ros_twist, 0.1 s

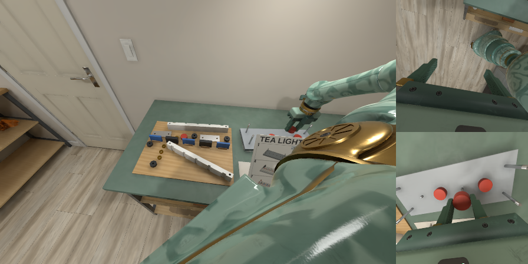R 174 -706 973, 1 0 -100, -61 -79 -1, 38. L 344 290 1196, 0 0 -100, -70 -72 0, 110. Base. Head -37 49. Camera 99 -48 1468, 53 -40 -75, -60 -80 0

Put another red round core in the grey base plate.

right_twist: {linear: {x: -0.001, y: 0.002, z: -0.127}, angular: {x: 0.00, y: 0.00, z: 0.00}}
right_gripper: {position: 0.028}
left_twist: {linear: {x: 0.000, y: 0.000, z: 0.000}, angular: {x: 0.00, y: 0.00, z: 0.00}}
left_gripper: {position: 0.110}
cmd_vel: {linear: {x: 0.000, y: 0.000}, angular: {z: 0.00}}
head: {pan: 0.00, tilt: 0.00}
